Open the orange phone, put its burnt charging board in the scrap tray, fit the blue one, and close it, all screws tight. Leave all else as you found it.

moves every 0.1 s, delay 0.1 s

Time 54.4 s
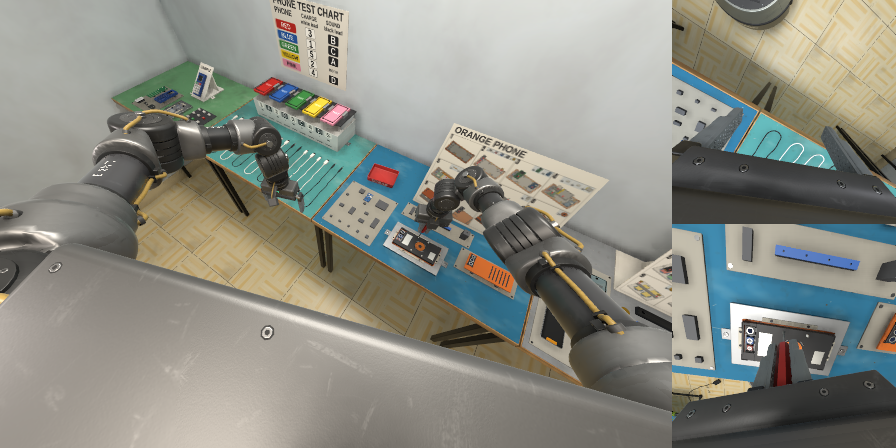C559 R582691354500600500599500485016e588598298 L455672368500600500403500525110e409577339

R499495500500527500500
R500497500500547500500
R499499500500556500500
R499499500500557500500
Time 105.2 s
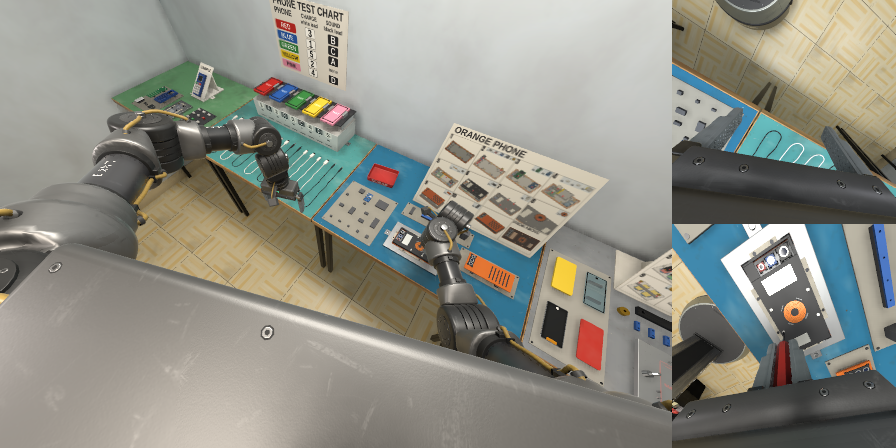C559 R582691335500600500569500573016e569634263 L455672368500600500403500525110e409577339

R501502501500444500500
R500502501500444500500
R500502501501444500500
R500502501500443500500
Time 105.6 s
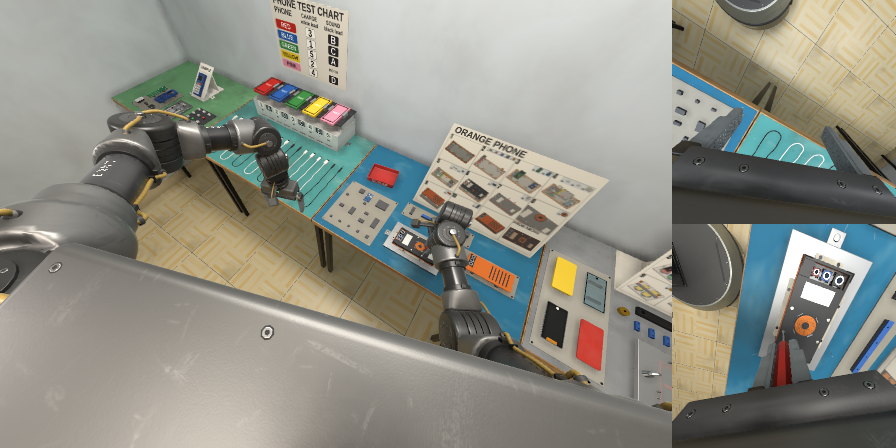C559 R582691335501600500495500600016e570635260 L455672368500600500403500525110e409577339

R500502501500444500500
R499502500500443500500
R499502500500444500500
R499502500500444500500
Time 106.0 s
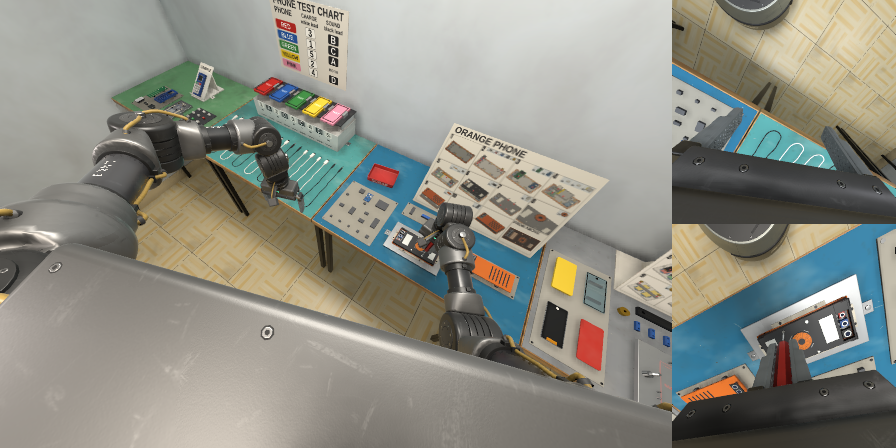C559 R582691335500600500424500565016e570636258 L455672368500600500403500525110e409577339

R499502500500443500500
R499502500500444500500
R499502500500444500500
R500502499500443500500
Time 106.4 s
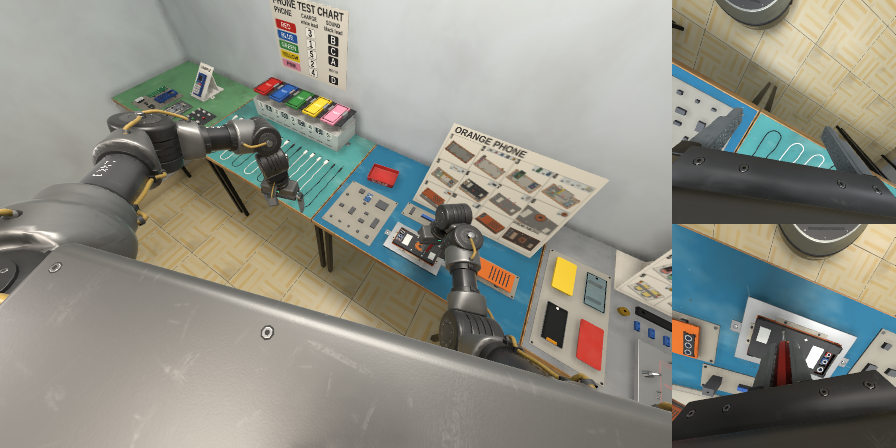C559 R582691336500600500400500491016e570636259 L455672368500600500403500525110e409577339

R500502499500443500500
R500502499500444500500e506495509
R500502499500443500500
R500502499500444500500
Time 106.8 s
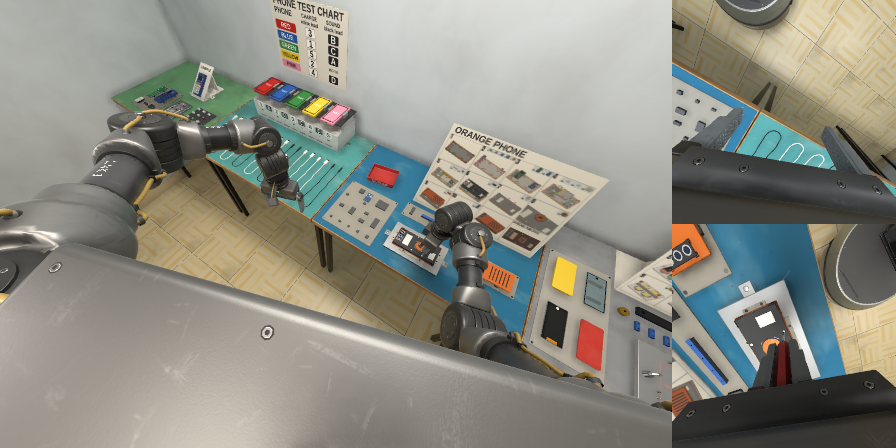C559 R581691335500600500438500421016e572634262 L455672368500600500403500525110e409577339

R500502499500444499500
R500502499500443499500
R500502499500444500500
R501502499500444500500e508497504
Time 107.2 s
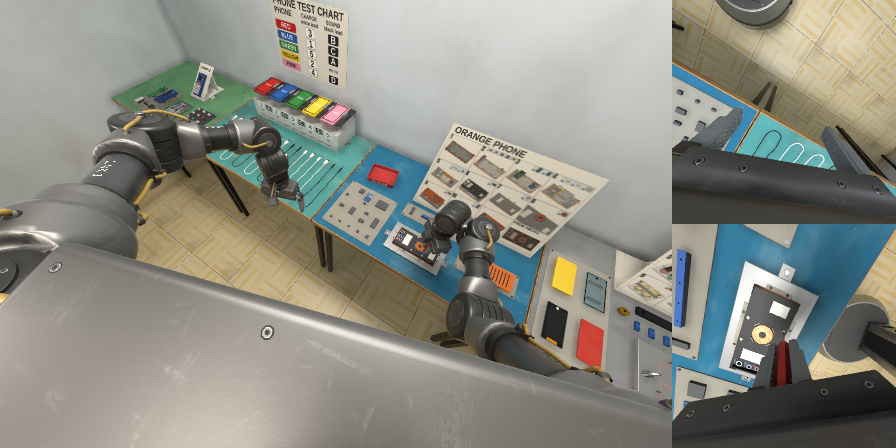C559 R581691335500600500514500401016e575632266 L455672368500600500403500525110e409577339

R501502499501444500500e502501498
R501502499501443500500e502502497
R501502499501445500500e503501498
R501502500500454500500e502500498
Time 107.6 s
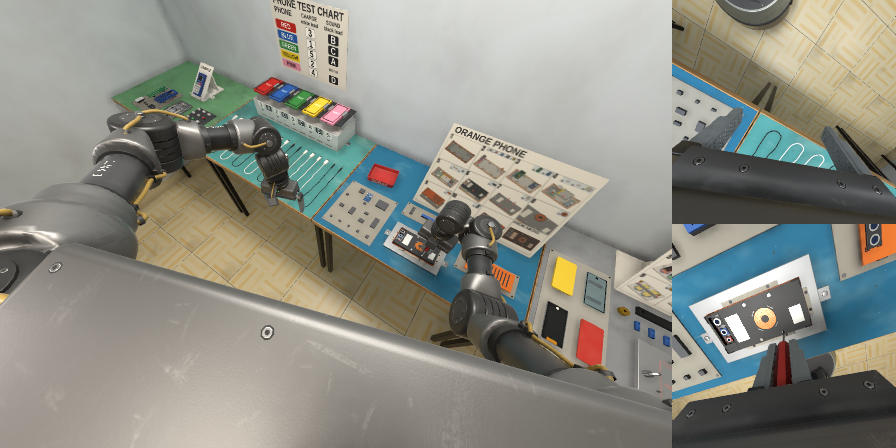C559 R582691335500600500581500441016e577631268 L455671368500600500403500525110e409577339

R501502500500465500500e501501498
R501502500500474500500e501501497
R501502500501480500500
R501502500501483500500e502501497
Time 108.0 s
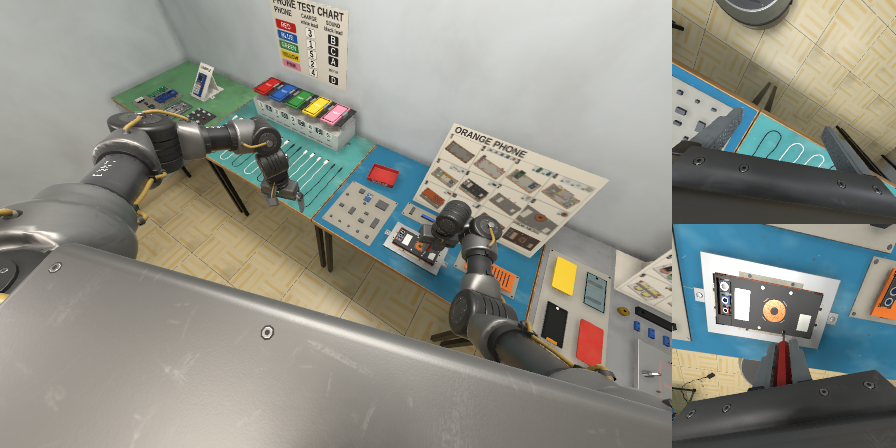C559 R582691335500600500599500484016e576631268 L455672368500600500403500525110e409577339

R501502500500484500500
R501502500500485500500e501501499
R501502500500486500500
R500502500501491500500
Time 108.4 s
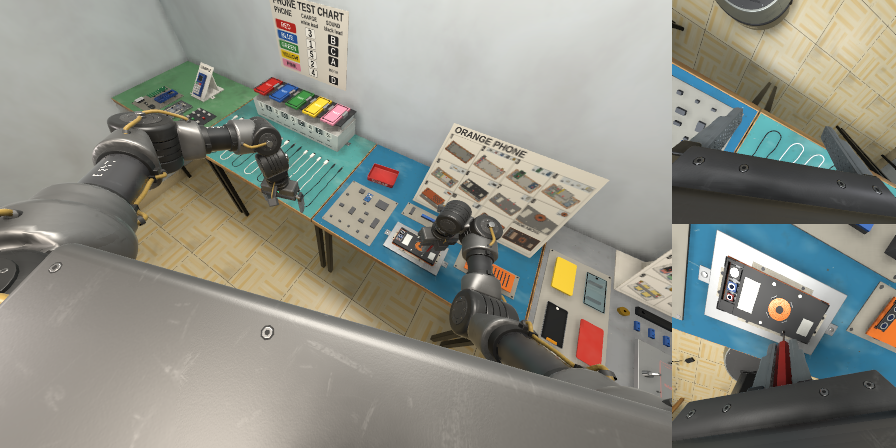C559 R582691335500600500600500506016e577630268 L455672368500600500403500526110e409577339

hold
hold
R500496500e492503498
R500489500e483503499
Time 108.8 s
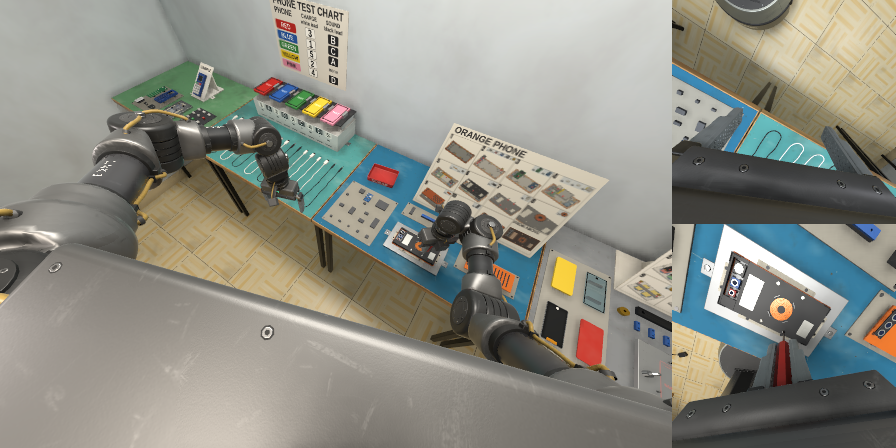C559 R582691335500600500599500512016e577630268 L455672368500600500403500525110e409577339

R500479501e474501502
R500474500e471499504
R500477498e475499503
R500483498e483499503
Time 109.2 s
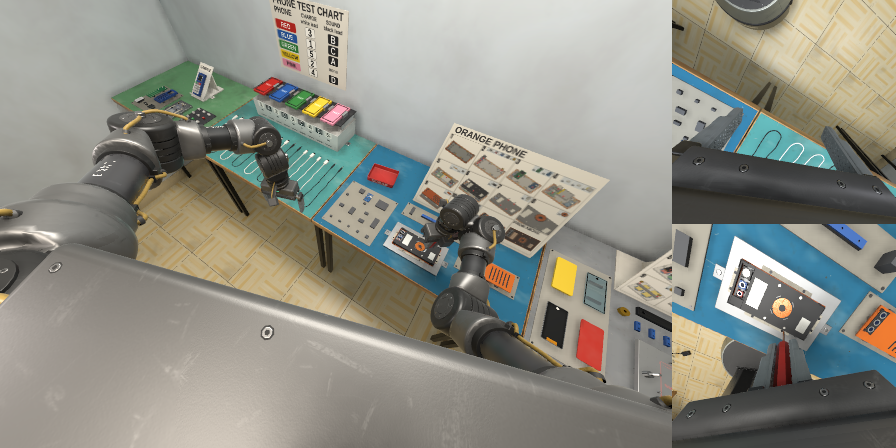C559 R582682335500600501599500512016e567631268 L455672368500600500403500525110e409577339

R501491499
hold
hold
hold
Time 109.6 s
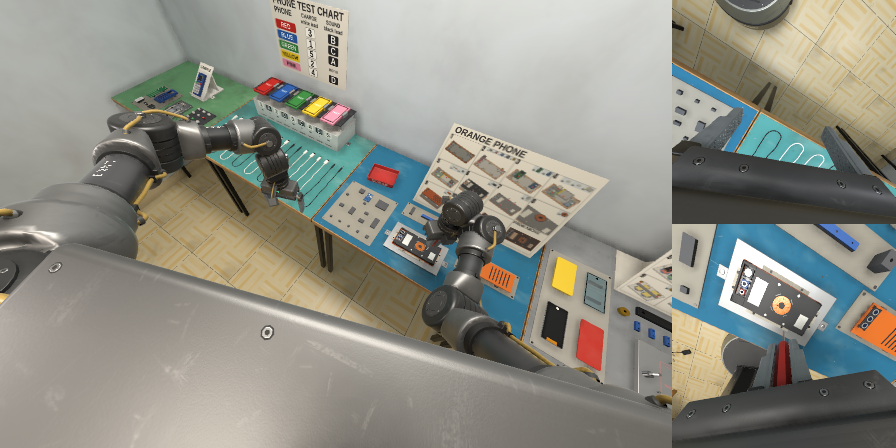C559 R582679334500600500599500512016e562631269 L455672368500600500403500525110e409577339

L498500492
L495500482
L492500471
L490500463
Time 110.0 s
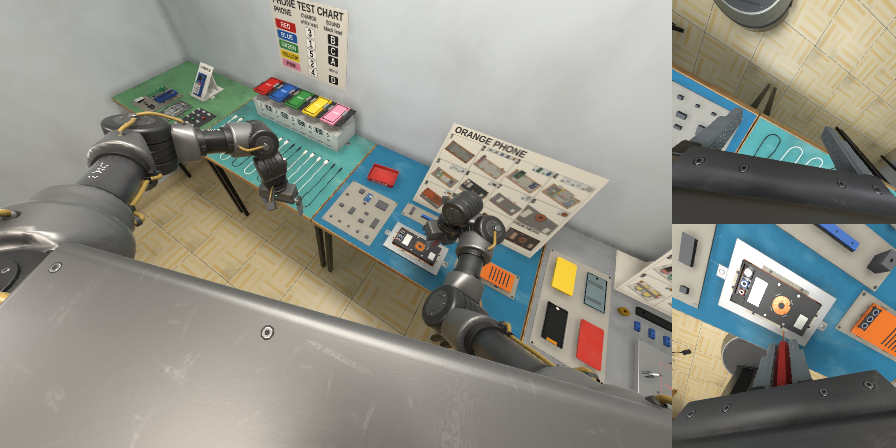C559 R582679334500600500599500512016e562631269 L453672363500600500403500525110e406577338

L490500460
L490500462
L493500471
R500500500 L495500480
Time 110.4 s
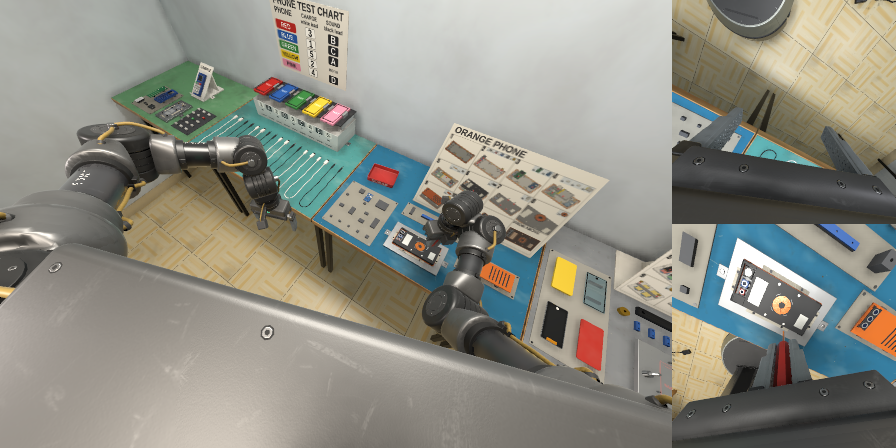C559 R582679334500600500599500512016e563631269 L450672348500600500403500526110e397579333

L498500490
hold
hold
hold
B501500495
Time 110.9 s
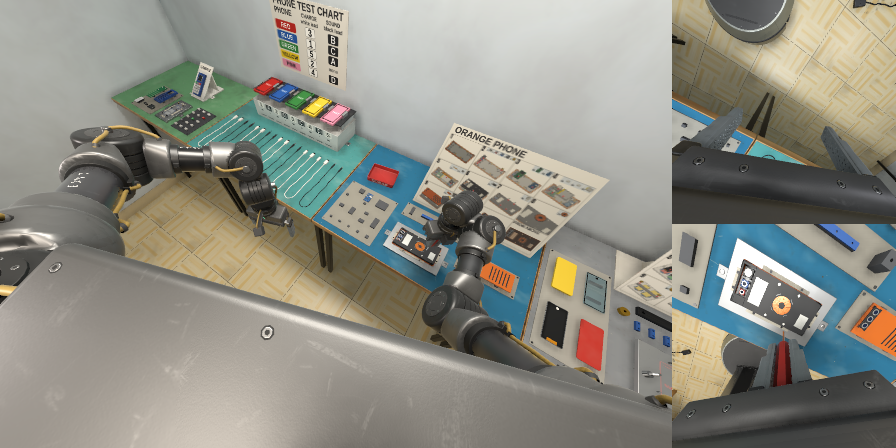C559 R582679334500600500599500512016e562631269 L449672344500600500403500525110e394579331

B505500486
B508500476
R502501501 L502500502 B512500467
B515499457
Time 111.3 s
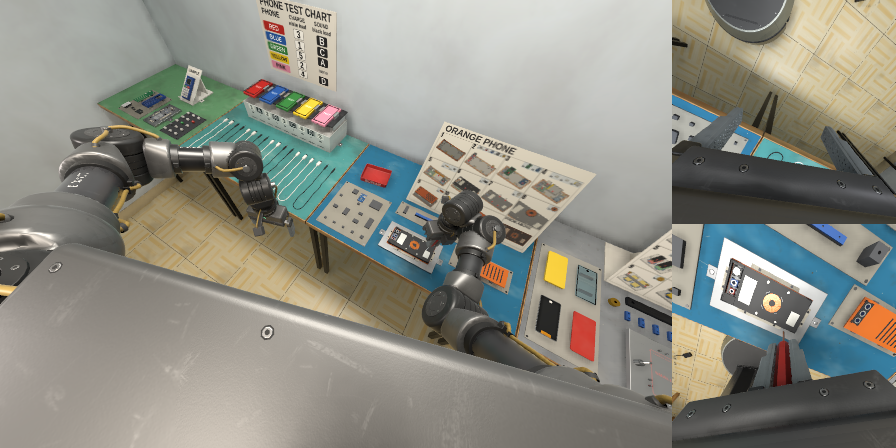C559 R582679335500600501599500512016e562631270 L449672344500600500403500526110e393579330

R502501500 L502500501 B518499449
B520499443
R501500499 L501500500 B522499436
L501500500 B524498429
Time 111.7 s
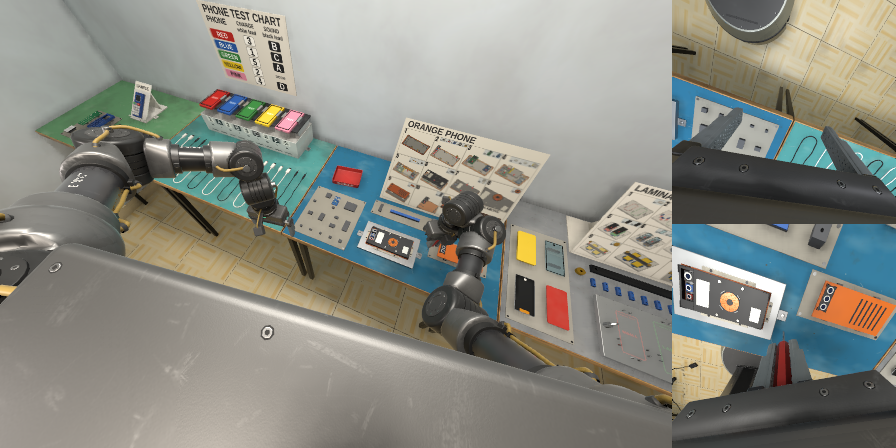C559 R582679334500600500599500512016e561631269 L449672344500600500403500525110e392579328

B526498425
B528498422
R502501500 B528498421
B529498418
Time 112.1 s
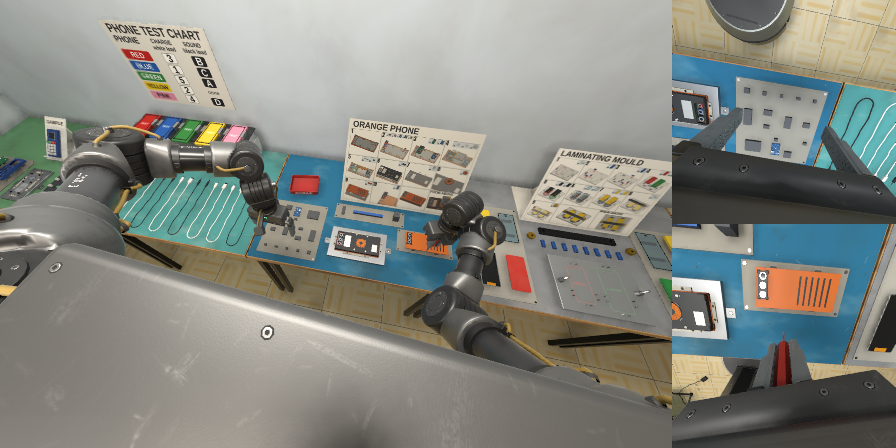C559 R582679334500600500599500512016e561631269 L449672344500600500403500525110e391579327

R501499499500501500500 L501499499 B528498419
B527498421
R500499499500500500500 B527498422
B526498426
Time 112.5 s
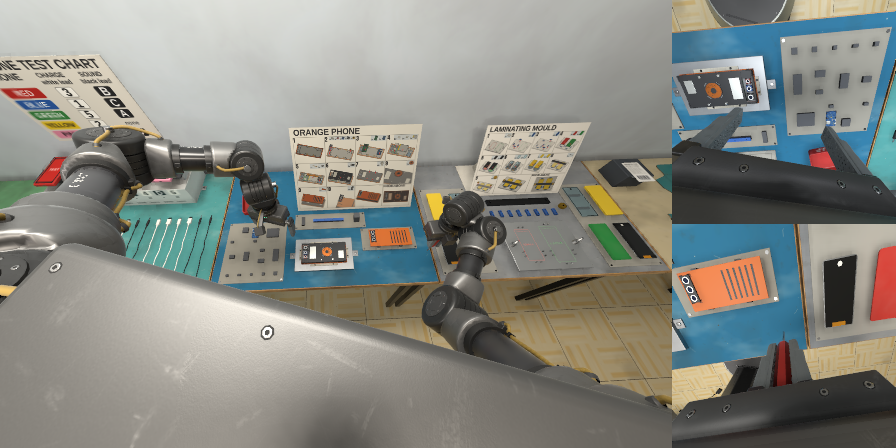C559 R582679334500600500599500511016e561631269 L449672344500600500403500525110e391579327

R500500500 B523498432
B521498439
B519498445
R499499499 B516499454
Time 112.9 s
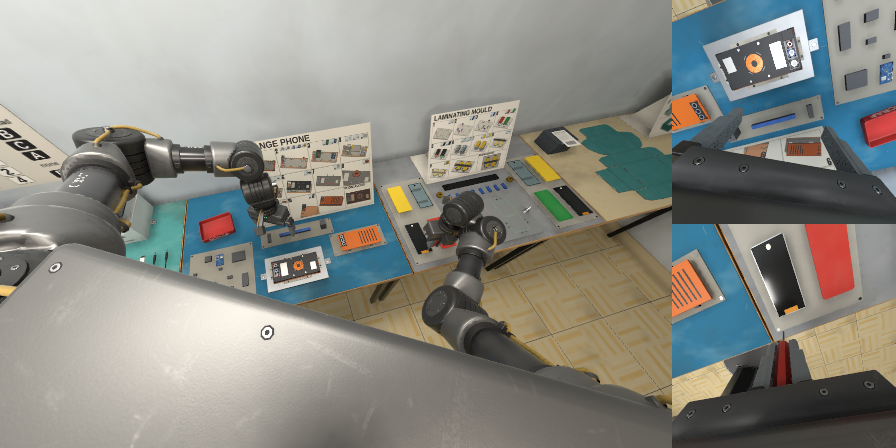C559 R582679334500600500599500511016e561631269 L449672344500600500403500525110e392579328

L499500499 B513499464
L498500499 B510499471
L498500499 B506499480
R499499500 B503499490
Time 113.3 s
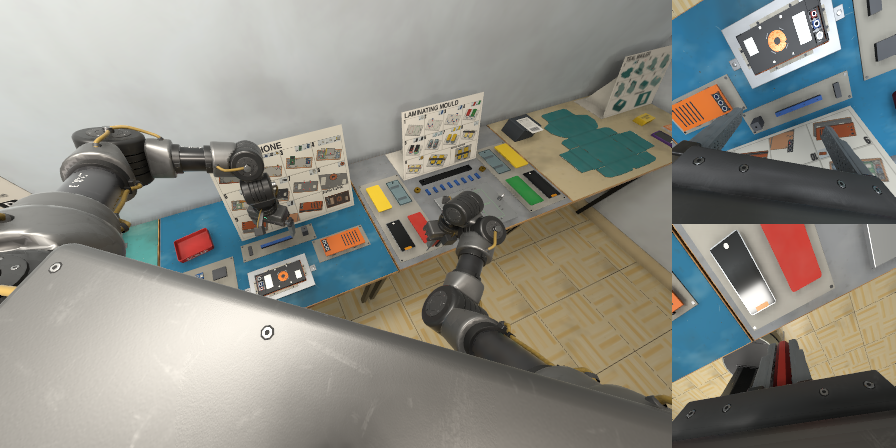C559 R582679334500600500599500511016e562631269 L449672344500600500403500526110e394579330

R498499500 L498499498
hold
hold
hold
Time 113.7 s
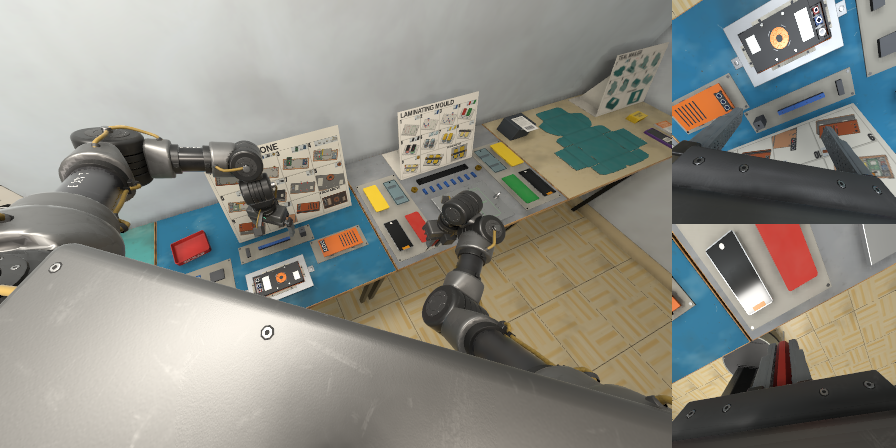C559 R582679334500600500599500511016e563631269 L449672344500600500403500525110e394579332

hold
L500504493502506501484
L498510484505513502500
L497517473508521502500
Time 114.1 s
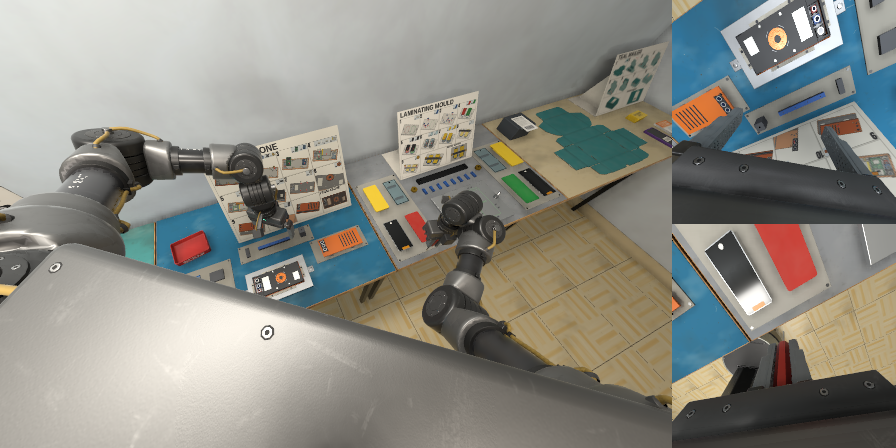C559 R582679334500600500599500511016e562631269 L448673342499600502405499531110e394580331

L496522465511528503500
L497525460513533504500
L498526458513534504500
L499523462512531503500e488523478
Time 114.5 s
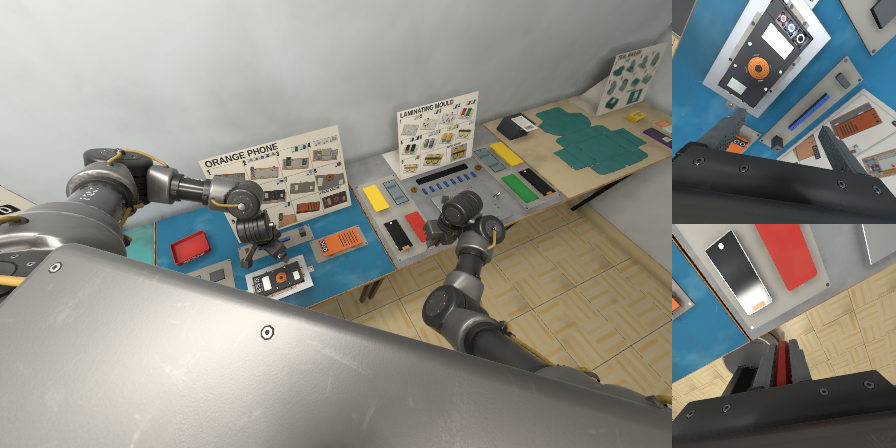C559 R582679334500600500599500511016e563631269 L447683328498598519426486566095e392588327

L498520467511527503500e482518476
R499500500 L498516473508522502500
L498511481506515501500
L499506490504509501500
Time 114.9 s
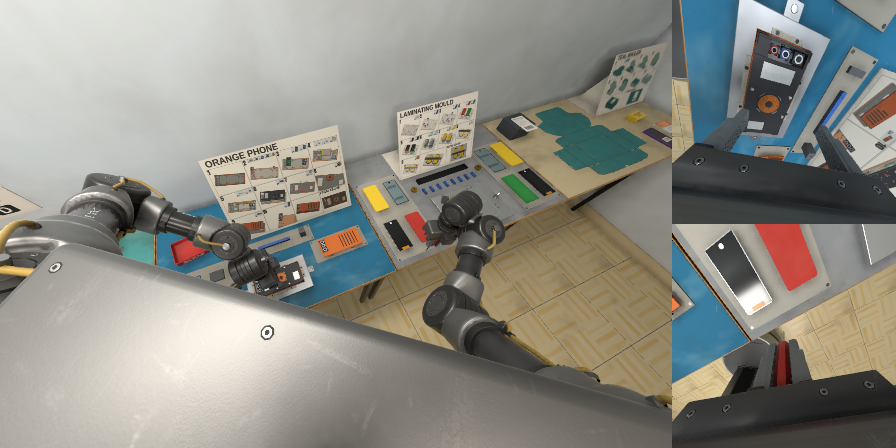C559 R582679335500600500599500511016e563631269 L447691314503595531455473585094e387596317

L500502497
hold
hold
hold
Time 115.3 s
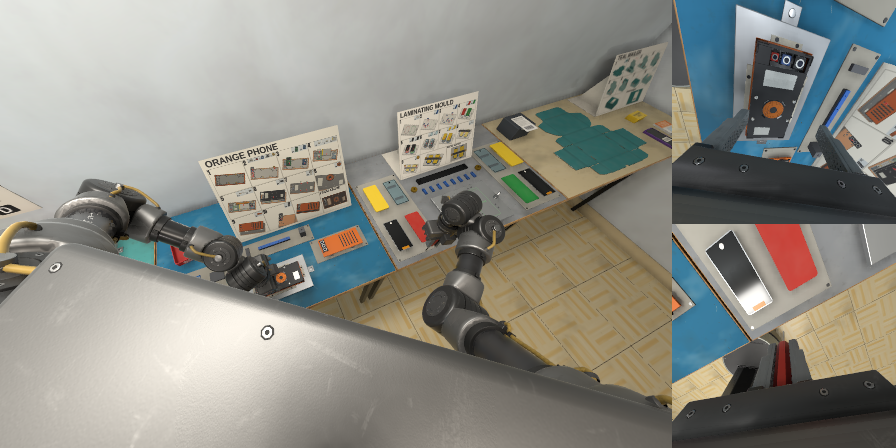C559 R581679334500600500599500511016e563631269 L446692313504594534460471587094e384597314

R500499500
Le497501497
L501500500e491508486
Le486514475
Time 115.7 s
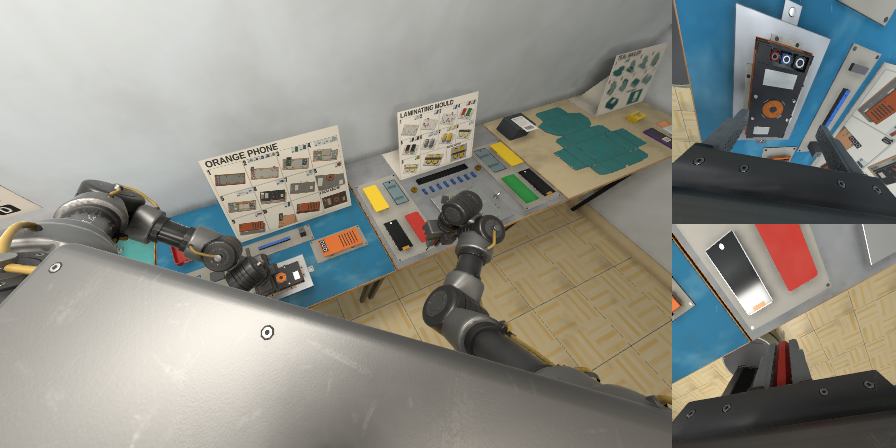C559 R582679335500600500599500511016e563631269 L447692313505594534460471587094e383597314

Le485515471
R500499499 L500499500e486515470
Le488515470
R500500500 Le489515469
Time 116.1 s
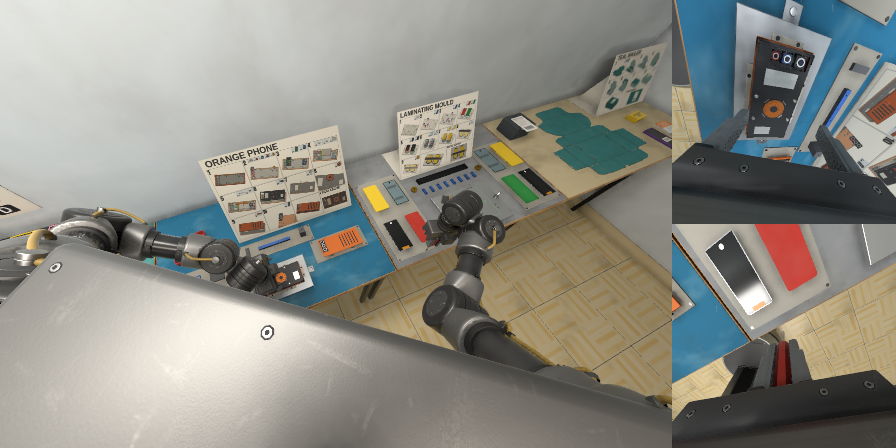C559 R582679334500600500599500511016e563631269 L447692313505594533460471587094e378603303

Le491514469
Le493514469
Le495515467
Le496520459
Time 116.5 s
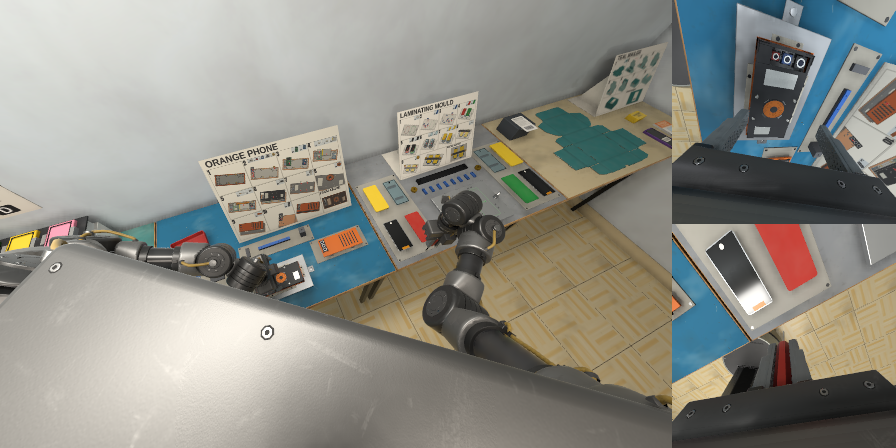C559 R582679335500600500599500511016e563631269 L447692313505594534460471587094e375609292

L499500498500500500500e499519458
Le502517464
Le505517463
Le508517462
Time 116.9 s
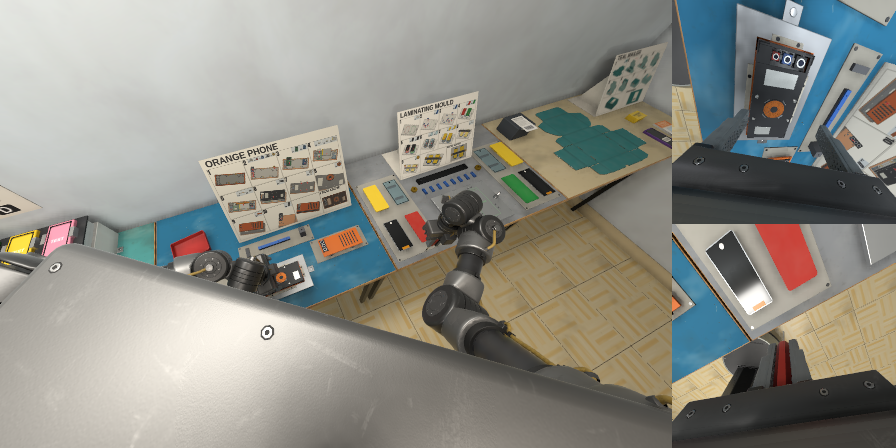C559 R582679335500600500599500511016e563630269 L447692313505594533460471587094e375616275

Le511517460
Le515517459
Le518517459
Le521516460
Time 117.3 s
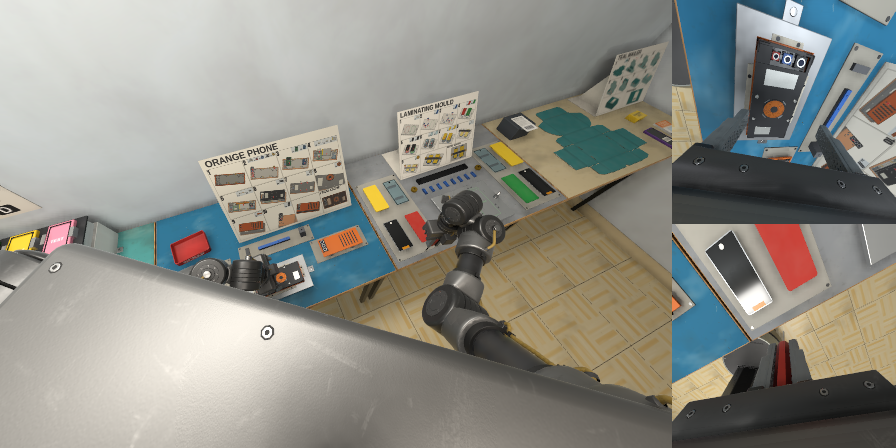C559 R582679335500600500599500511016e563631269 L446692313505594533460471587094e379624258

Le525515462
Le528514463
Le530513465
Le532511468
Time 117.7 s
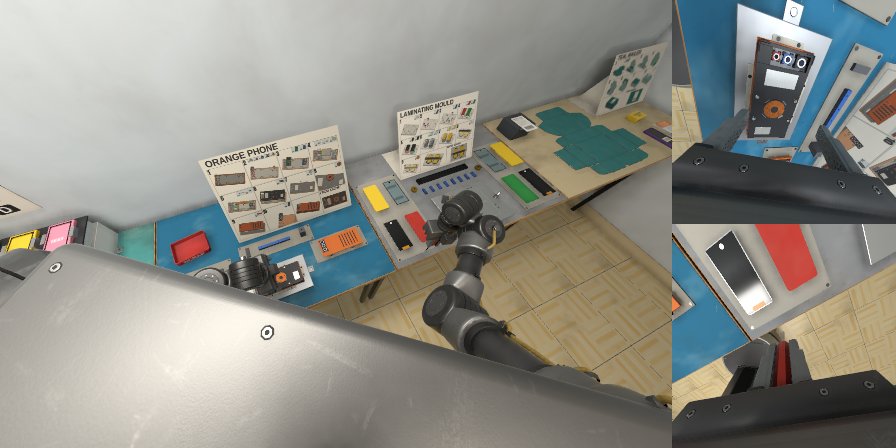C559 R582679335500600500599500511016e563630269 L446692312505594533460471587094e390631241

Le525507477
hold
hold
hold
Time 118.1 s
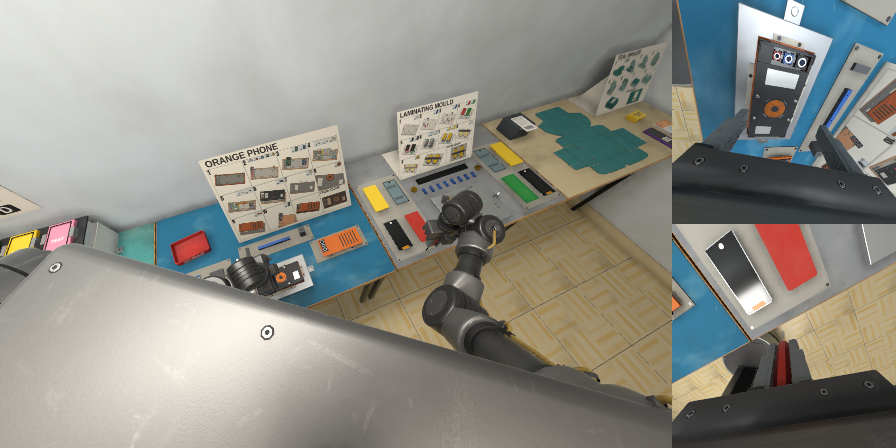C559 R582679335500600500599500511016e562631269 L446692313505594534460471587094e401634231

hold
hold
Le512503492
Le526506482
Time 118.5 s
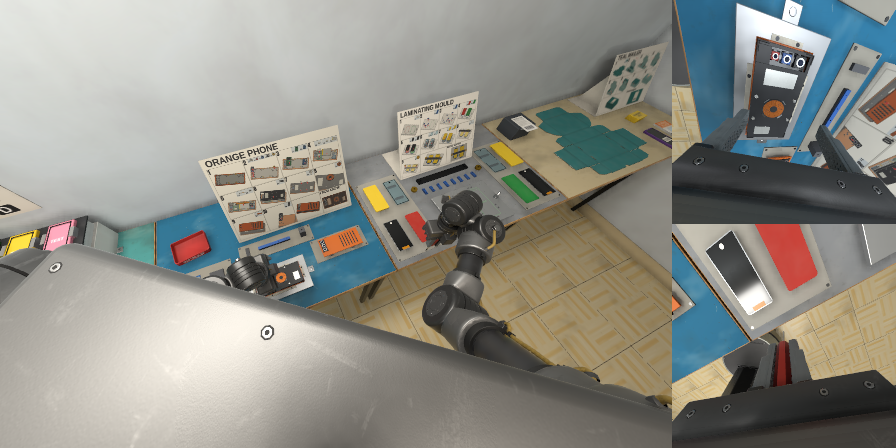C559 R582679335500600500599500511016e563631269 L446691313505594534460471587094e400634232

L500500500e533506479
Le533505482
Le532504484
Le532503486
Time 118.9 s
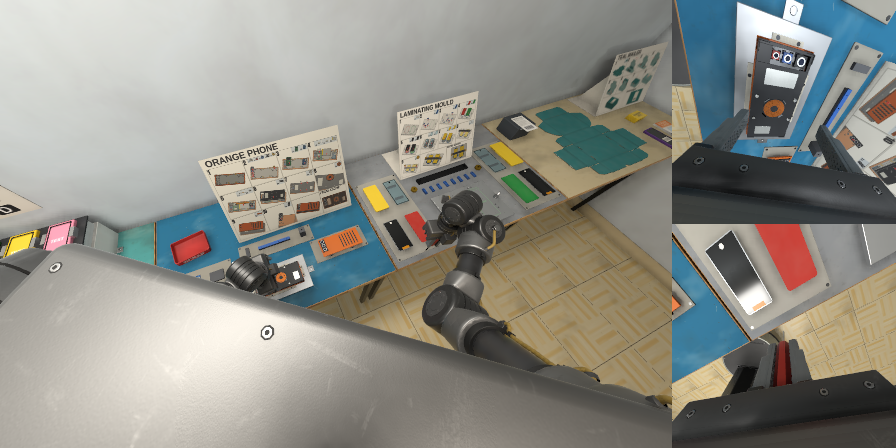C559 R582679335500600500599500511016e563630269 L447692313505594533460471587094e413636224

L499500500499500500500e530503492
L499502500496500501500e528504501
L498505499491500502500e531507510
L498508497486499502500
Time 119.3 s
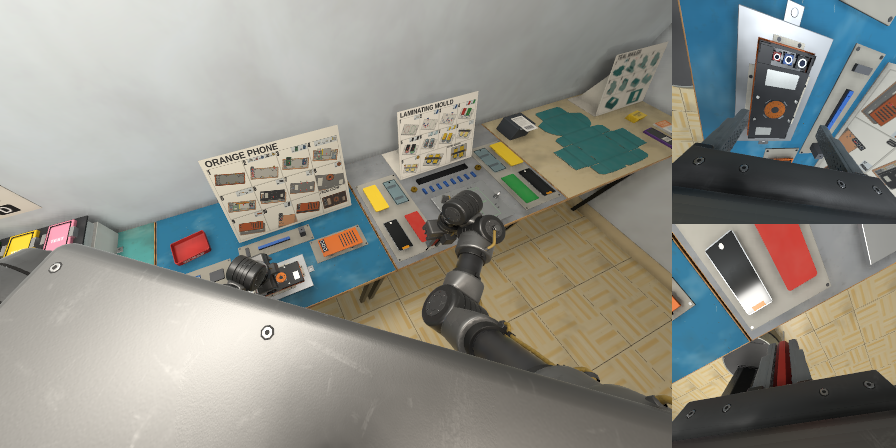C559 R582679335500600500599500511016e563631269 L447692313504595530460475588094e427638220

L499509496484500503500
L500509496483500503500
L499507497486500502500
L499504498490500501500
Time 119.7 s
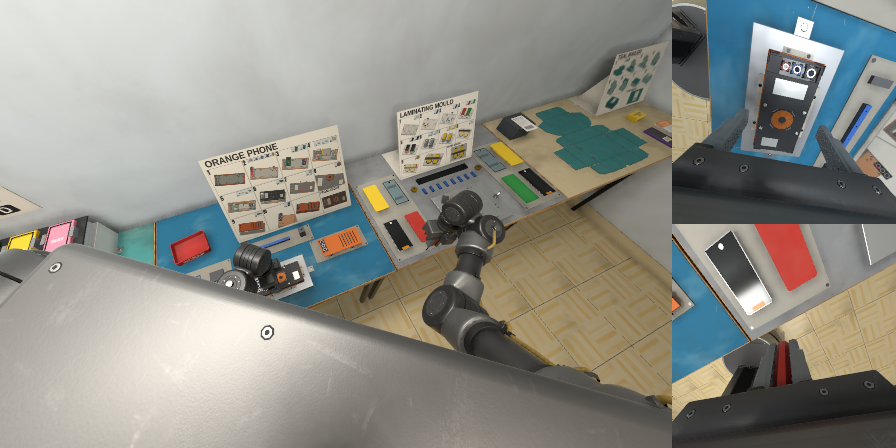C559 R582679334500600500599500511016e562631269 L446696311501600507461494592094e440641229

L500502498494500501500
R500500499
hold
hold
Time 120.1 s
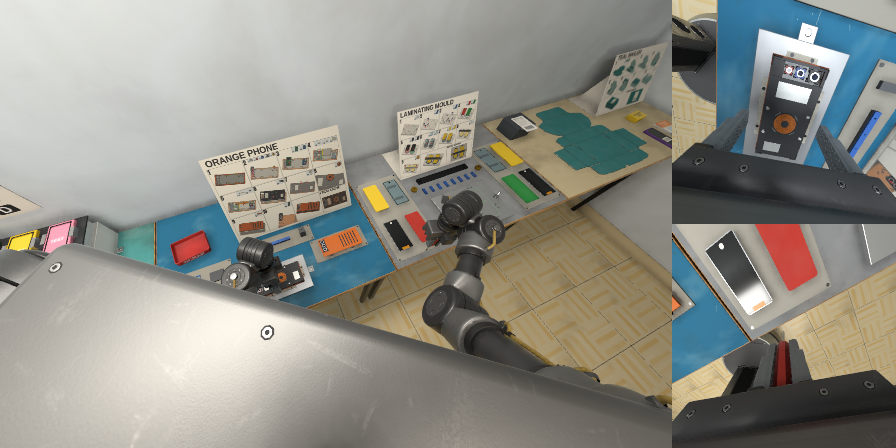C559 R582679334500600500599500511016e563631269 L446697310500600500461500592094e443642233

hold
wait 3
L501508502
L501515504500501500500
L501519505
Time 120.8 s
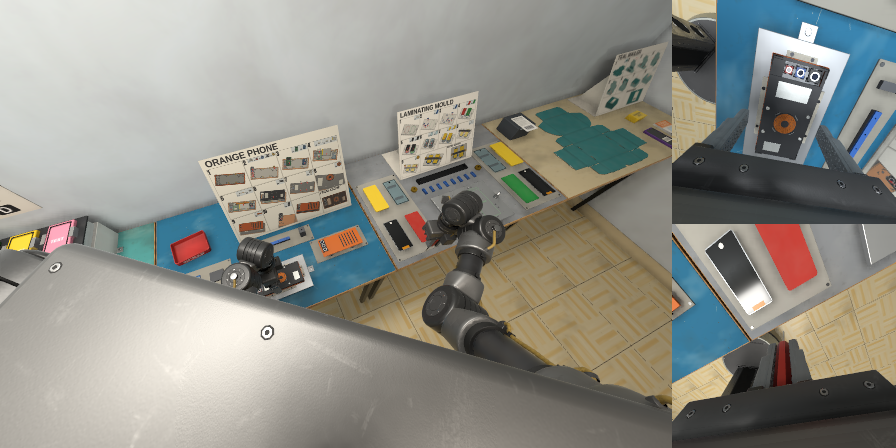C559 R582679334500600500599500511016e563631269 L446698311500600500461500592094e442643234

L501520504
L501516502
L500510501
L501504500500500500500
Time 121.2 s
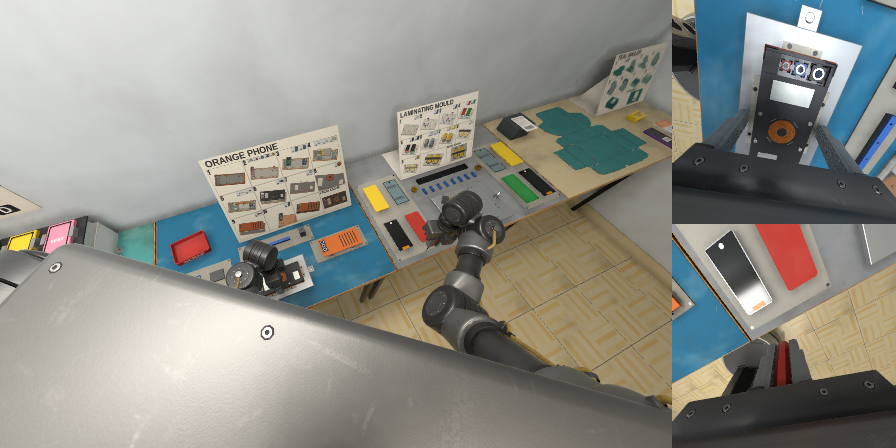C559 R582679334500600500599500511016e563631269 L447706312500600500461500592094e438643236

hold
hold
L499500500500500500475
hold
